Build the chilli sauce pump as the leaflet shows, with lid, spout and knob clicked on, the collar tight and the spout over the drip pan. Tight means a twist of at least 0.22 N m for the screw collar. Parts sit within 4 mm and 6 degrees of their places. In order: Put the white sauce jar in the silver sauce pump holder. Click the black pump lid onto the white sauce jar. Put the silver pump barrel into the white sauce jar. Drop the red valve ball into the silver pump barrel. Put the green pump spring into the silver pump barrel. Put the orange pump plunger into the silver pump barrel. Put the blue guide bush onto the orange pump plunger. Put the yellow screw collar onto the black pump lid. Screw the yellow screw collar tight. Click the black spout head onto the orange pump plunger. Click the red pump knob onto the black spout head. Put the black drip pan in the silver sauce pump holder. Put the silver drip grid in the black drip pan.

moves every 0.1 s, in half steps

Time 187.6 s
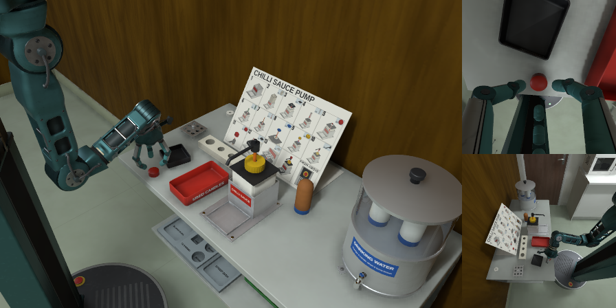C539 R434712504500600500530500405050t500467652i529517652m471517653e393668442

R499552503
R500544500
R500532500
R500518500
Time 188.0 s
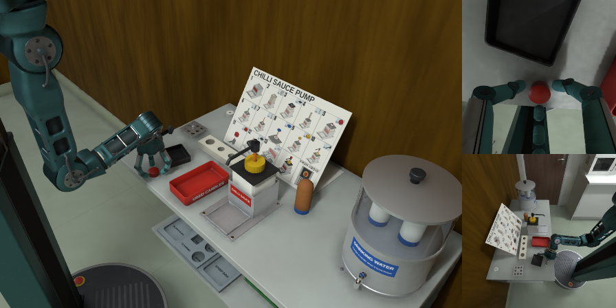C539 R434721504499600500530500405050t500467652i529517652m471517653e392668442

hold
hold
hold
Rt500504501i496498501m505497500
Rt500510501i491495501m510494500
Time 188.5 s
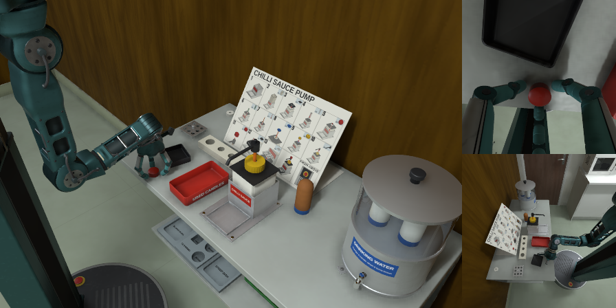C539 R434722504500600500530500405046t500469653i527516653m473516653e392668441

Rt500511500i490494500
Rt500511496i486492494m514492494
Rt500523488i470483481m529483481
Rt500533478i459476465m541476465
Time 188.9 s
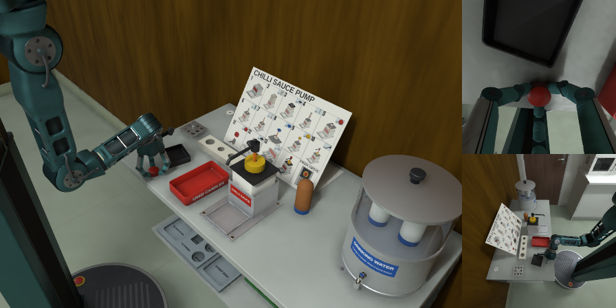C539 R433722504499600500530500405030t500478651i521512652m480512651e392668441

R500488500t500534478i458476464m542476464
R500470500t500534477i457475462m543475461
R513458496500506500500m544475460
R534454487500516500500t500534478
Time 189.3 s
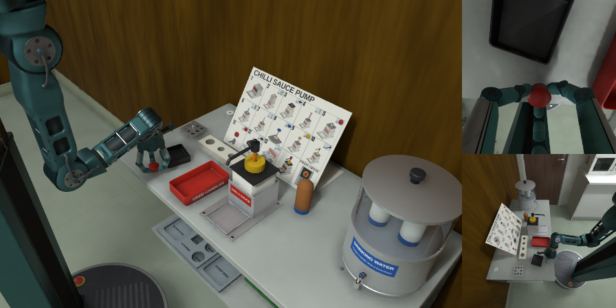C539 R435716504500600501527501404029t500479650i520512651m480512651e392668442

R556450478500530500500
R573442472500540500500
R584434467500544500500
R588430465498546501500
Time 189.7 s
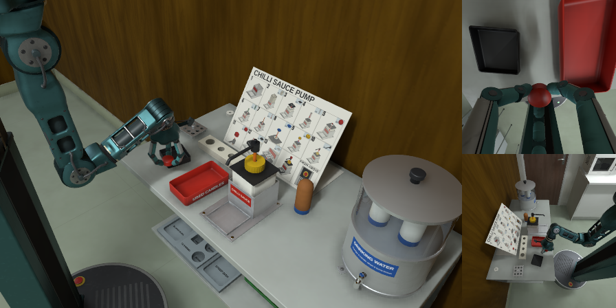C539 R450703497499600501500501400029t500479650i520512651m480512651e397668446

R586430466498544501500
R587432468497544499500
R587432468499542498500
R589430467499540498500
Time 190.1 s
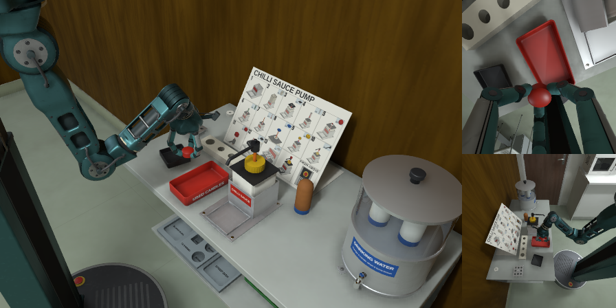C539 R466691491499600501472501404029t500479650i520512651m480512651e410666451

R586430466500538500500
R586432466498538501500
R586432466498536501500
R586430466497534499500
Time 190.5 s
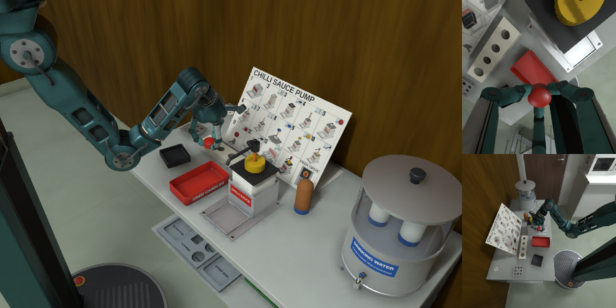C539 R486675483499600501445500417029t500479650i520512651m480512651e427661454

R586430466499532498500
R587432468500532500500
R586432466500530500500
R586430466499526498500i457477462m544475459
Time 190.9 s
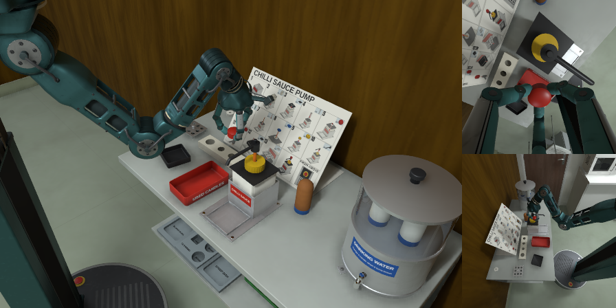C539 R502662477499600501429500430029t500479650i520512651m480512651e445651455

R579436470499522498500i457477462
R566446476499516498500i457477462
R545464482499510498500i457477462
R521482492i457477462
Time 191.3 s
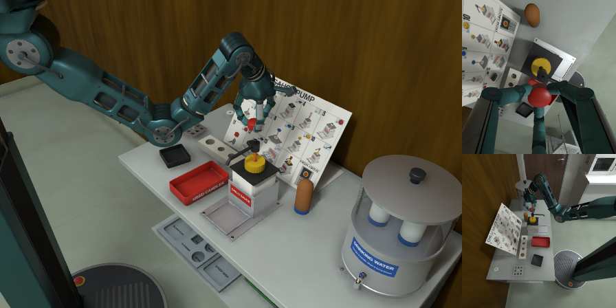C539 R516651472500600501421500439029t500479650i520512651m480512651e457640454

Ri457477462
Ri457477462
Rt500533479i457477462
Ri457477462
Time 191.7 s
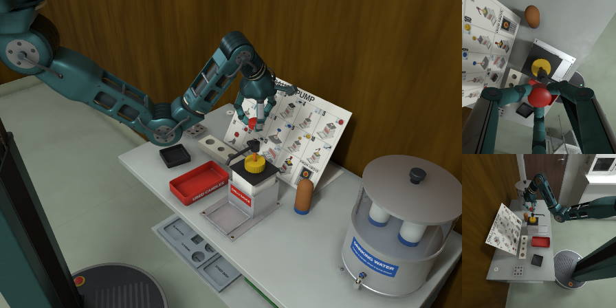C539 R517650472500600501421500439029t500479650i520512651m480512651e457640454

R500504500i456477462
R502516495i456477462m544475459
R503530492499500503500i456477462
R504540489i456477462
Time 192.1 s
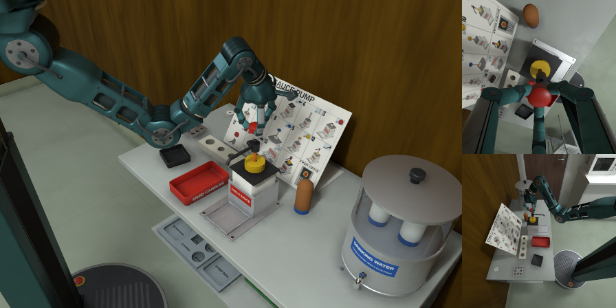C539 R517653471499600500421500439029t500479650i520511651m480512651e456641453

R504542491i456477462
R503538492i456477462
R500530496i456477462
R500522500i456478462
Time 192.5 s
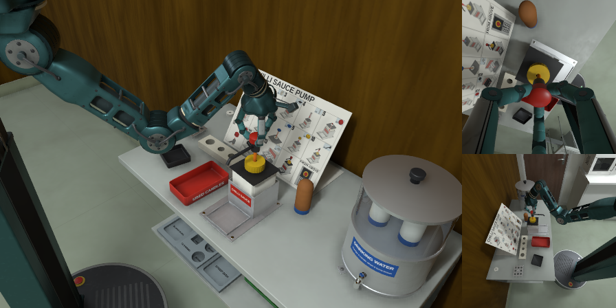C539 R518662469499600500421499439029t500479650i520511651m480512651e453644452

R498516501i456478462m545475459
R500510500i456478462m545475459
Ri456478462m545475459
Ri456478462m545475458
Ri456478462m545475458
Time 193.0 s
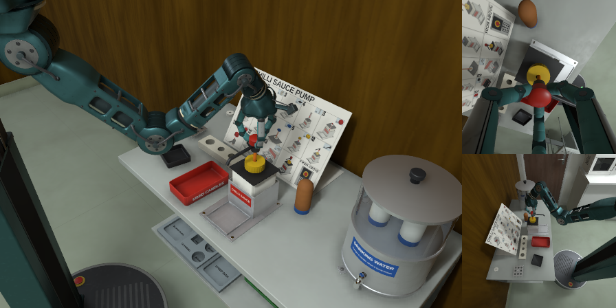C539 R518663469499600500421500439029t500479650i520511651m480512651e452645452

Ri456478462m545475458
R500510500i456478462m545475458
R498516501i456478462m545475458
R498522501i456478462
R500528500i456478463m544475459
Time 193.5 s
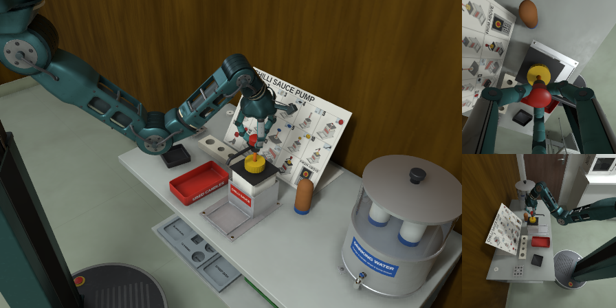C539 R518663470500600500421500439028t500479650i520511650m480512651e452645452

R500534500t500534477i458476462m543475461
R500536500
hold
hold
R500528500
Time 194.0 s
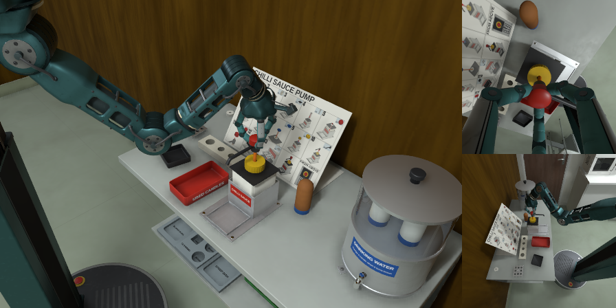C539 R518664470501600501421501439028t500479650i519511650m480512650e451645452

R501520502
R503512501
R503506501
hold
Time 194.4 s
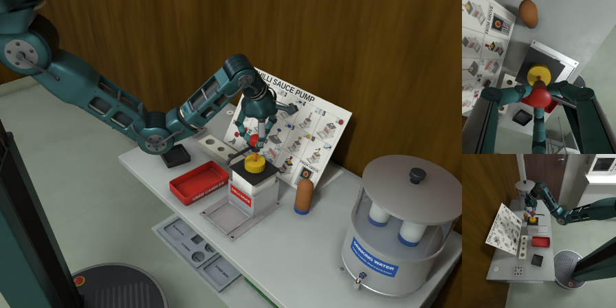C539 R518663470499600500421500439028t500479650i519511650m479512651e452645452

R501506502
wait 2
Rt500519491i475486486m526485485
R501504502t500499500i499500500m501500500
R501502502i500500501m500500501
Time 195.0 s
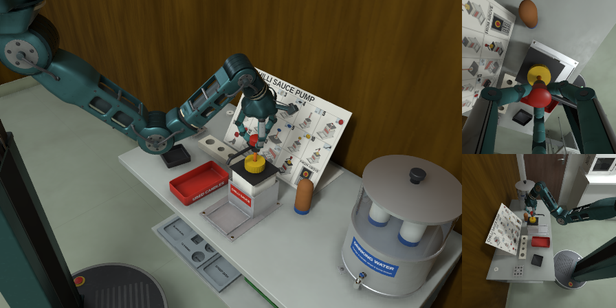C539 R518663470499600500421499439032t500477650i521512651m478513651e452645452

Rt500499500i501500500m499500500
R501502502t500499500m499500500
R500496500t500498500i501501499m499501499
R500470500t500489501i508505500m492504500
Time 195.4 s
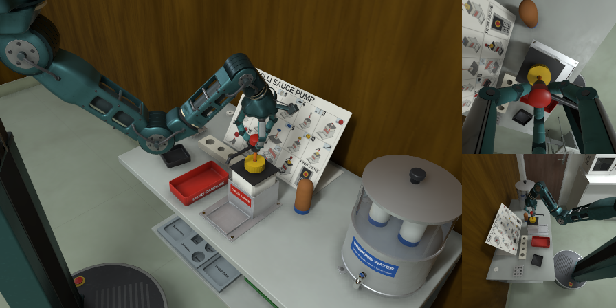C539 R518663470499600500421499439035t500476650i522513651m476514652e452645452

R496448502500498500500t500483501i516509500m485509500
R477452516505492497500t500479501i518510501m482511500
R449474532510482493500t500480501i517510501m483510500
R424498545519472488500t500481501i516509501m485509501
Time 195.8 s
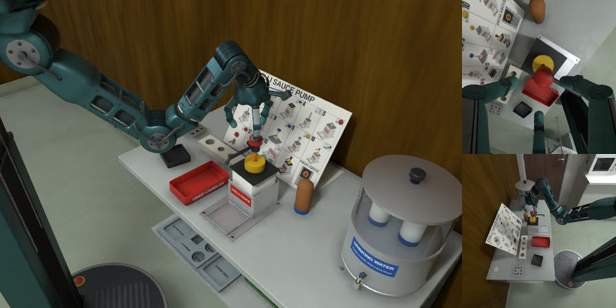C539 R513655473501600504425503434077t500453652i540523652m459524652e453644453

R410510552529462486500t500482501i516509501m485509501
R405528552533458486500t500483500i515509500m485508500
R406542549535456485500
R410558547538454486500
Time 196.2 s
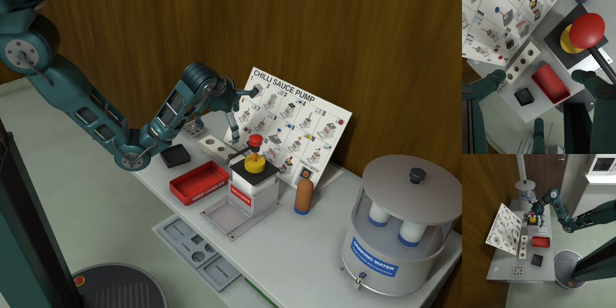C539 R492661486509595529451530418119t500431652i559534653m441534652e436657449

R414566547541454488500
R422572550540454491500
R427574550540454491500
R432578552540452491500
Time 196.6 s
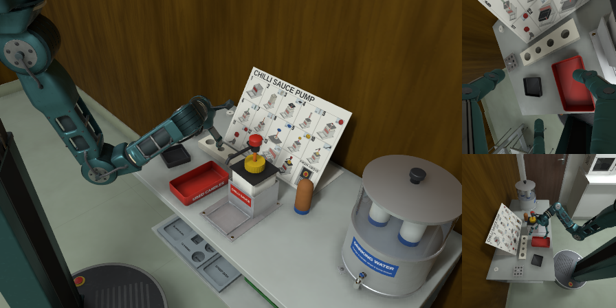C539 R476675497501583556483556419121t500431652i559534652m440535652e415665445

R434578555541450493500
R438578560540450496500
R439576562539450498500
R442576563538452499500
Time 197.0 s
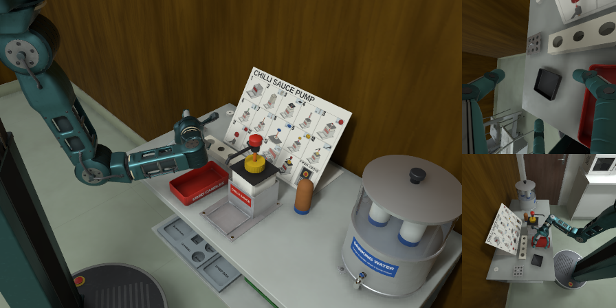C539 R462691510479564574511577437122t500431652i559534652m440535652e410666446

R445574564531456500500
R451564558522464500500
R459550547513474500500
R476528528504486500500
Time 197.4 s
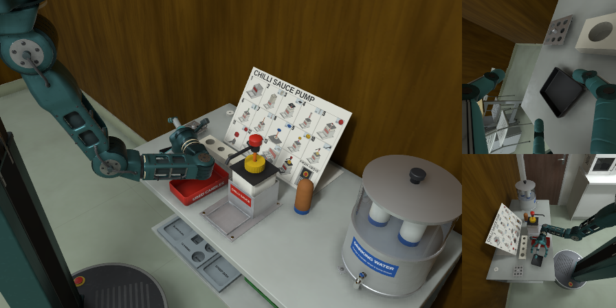C539 R452703521462552576523585453122t500431652i559534652m440535652e419664451

R491510509
hold
hold
hold
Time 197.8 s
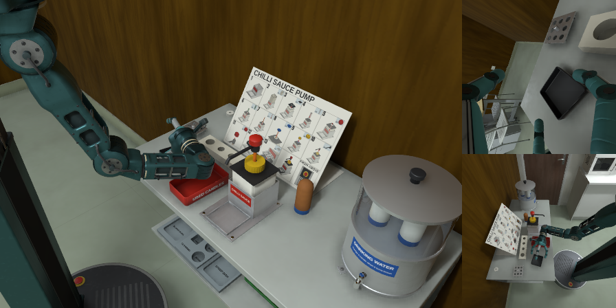C539 R451703521461553575524585453122t500431652i559534652m440535652e420664452

R496514511
R493528521500498500500
R490538525
R491542522
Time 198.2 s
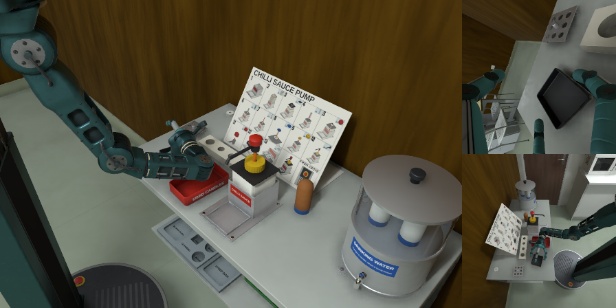C539 R450709525460553575524585453122t500431652i559534652m440535652e422663454

R493540517
R496530509
R497516504
R500506500
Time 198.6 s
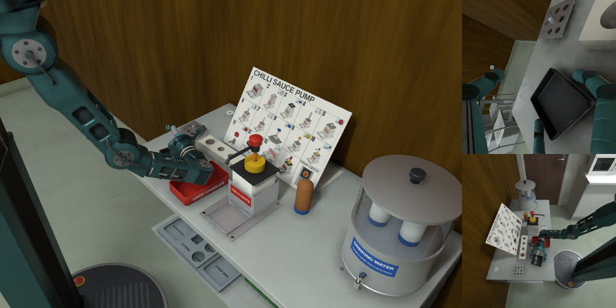C539 R449714527460553575524585453122t500431652i559534652m440535652e426661456

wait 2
R500500500t500505500i498499500m503498500
Rt500510500i493496500m508495500
Rt500510500i495497500m506497500
Rt500504501i494497501m506497501
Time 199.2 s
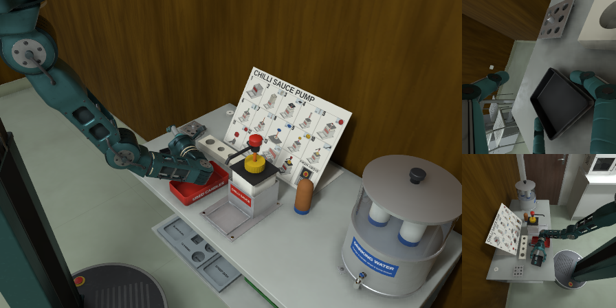C539 R449714527460553575524585453110t500438652i556532652m445532652e426661456

Rt500508501i487492501m513493501
Rt500515499i479488499m521488499
Rt500515499i479488498m521488498
hold
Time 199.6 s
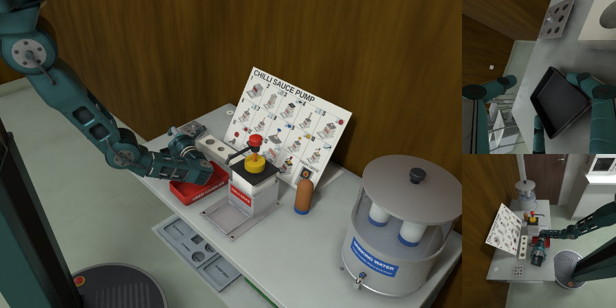C539 R449714527460553575524585453093t500453652i551529653m450529653e426661456

Rt500491500i498499499m502499499
hold
Rt500490500i497498499
Rm504498500
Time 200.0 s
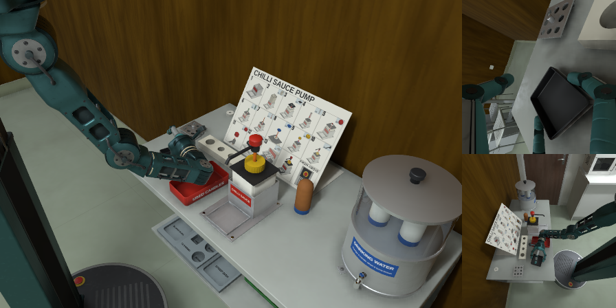C539 R449714527460553575524585453100t500445652i552530652m448530652e426661456

R500498500i495497500
R500488500m505497500
R500476500i494497500m506497500
R500466500i494496500
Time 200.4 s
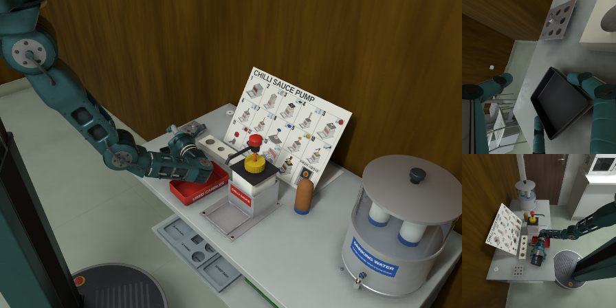C539 R449712527460553575524585453100t500444652i552530652m449530652e424662455

R500462496500502500500i493496500m507496500
R509464473500508500500
R519470448500518500500i492495500
R530472422502528499500m508495500
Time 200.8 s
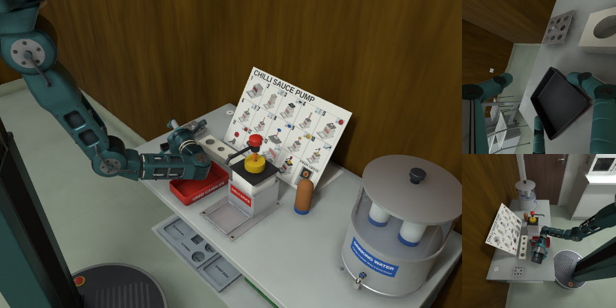C539 R451705522465554577522584451100t500444652i551530652m449530652e417664451

R536470406502536499500i491495501m508495501
R536470397500542500500m509495501
R537472396500544500500i491495500
R539476395500546500500i490494500m510494500
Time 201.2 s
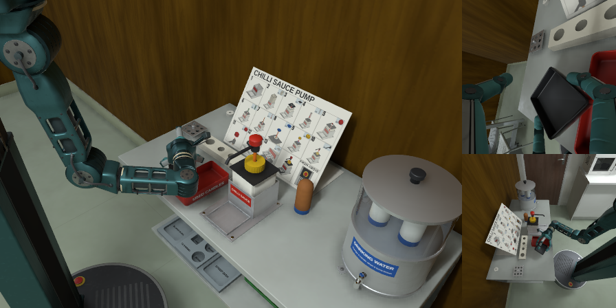C539 R459699502488553584507585447100t500444652i551529653m449530653e404667444

R540480397500548500500
R539486395500548500500m511494500
R541490394500550500500i489494500
R541498394500552500500m512493500
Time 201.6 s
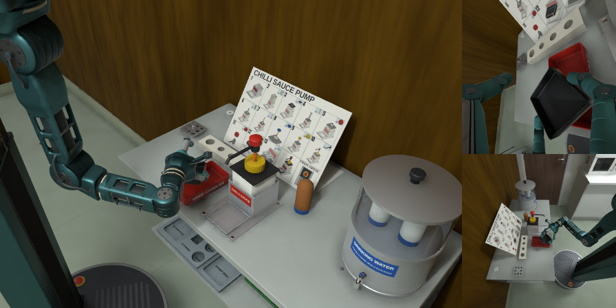C539 R467695483514553584492585448100t500444652i551529653m449530653e395668444

R542508396500552500500i488493499
R540518397498550501500
R541526399498548501500m513493499
R540538402498546501500i488493499
